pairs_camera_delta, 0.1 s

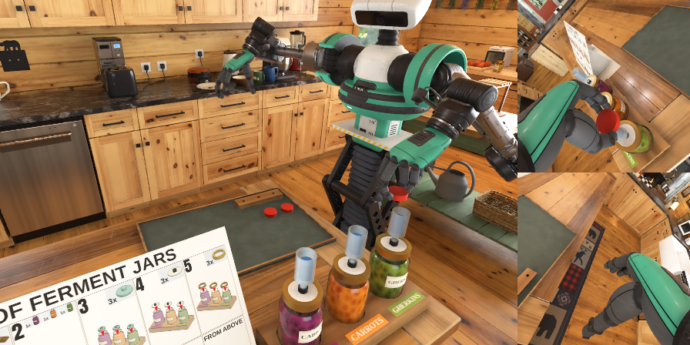R -72 -270 1128, -1 89 46, -89 21 -41, 96, tips 15 -12 123, 21 106 124, 4 106 125, -13 107 122, -28 104 102. L 285 36 687, -2 88 47, 94 -14 30, 36, tips 15 -20 124, 24 -70 125, 6 -71 125, -10 -43 56, -22 -42 51. Base. Camera 1547, 1 -89 -46

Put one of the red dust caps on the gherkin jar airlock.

R: position x=+0 y=+0 z=+0 rotation rx=+0.0 ry=+0.0 rz=+0.0 thumb thumb_x=+0 thumb_y=+0 thumb_z=+0 | L: position x=+9 y=+11 z=-13 rotation rx=-0.4 ry=-0.2 rz=-0.7 grip=-15 thumb thumb_x=+1 thumb_y=-14 thumb_z=-3 index index_x=-1 index_y=+6 index_z=-1 middle middle_x=+0 middle_y=+6 middle_z=-2 ring ring_x=+0 ring_y=+1 ring_z=+0 little little_x=+0 little_y=+0 little_z=+0 | base forward=+0 left=+0 turn_left=+0.0
